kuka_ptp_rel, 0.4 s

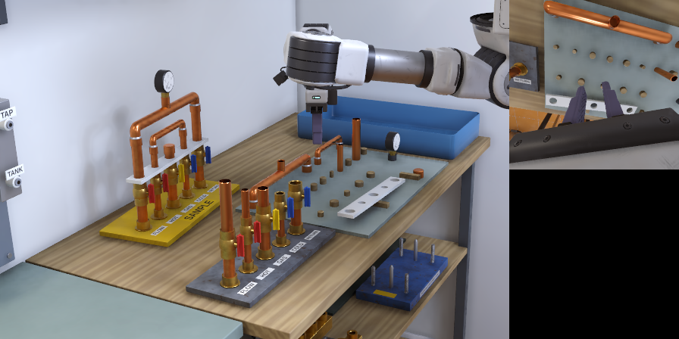R joints -45 99 93 115 83 83 85, 674 -96 159, 0 0 -100, 43 -90 0, 27. Torso joints 683. Base. Camera -157 1541 756, 49 -80 -34, -86 -51 -4

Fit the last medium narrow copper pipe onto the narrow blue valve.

PTP_REL {A1 14.33, A2 -2.03, A3 2.96, A4 -8.43, A5 1.86, A6 -1.15, A7 -5.83}
